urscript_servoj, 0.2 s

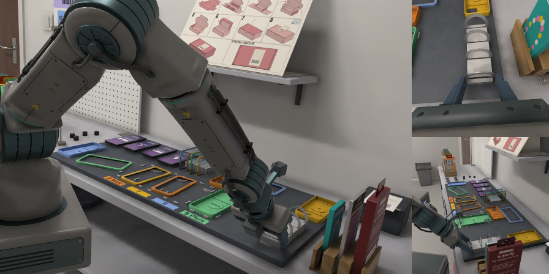R joints 78 51 50 118 8 8 -79, 533 -219 808, 59 27 -76, 41 -91 0, 54. Torso joints 454. Base. Camera 16 -801 1223, 48 84 -26, 88 -47 9
servoj([1.3647, 0.8891, 0.8685, 2.0589, 0.1441, 0.1447, -1.3757])
rq_move(129)
set_torso([0.454])
set_base([0.000, 0.000, 0.0000])

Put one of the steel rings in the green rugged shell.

servoj([1.3672, 0.8614, 0.8765, 2.0623, 0.1505, 0.1647, -1.3649])
rq_move(136)
set_base([0.000, 0.000, -0.0003])
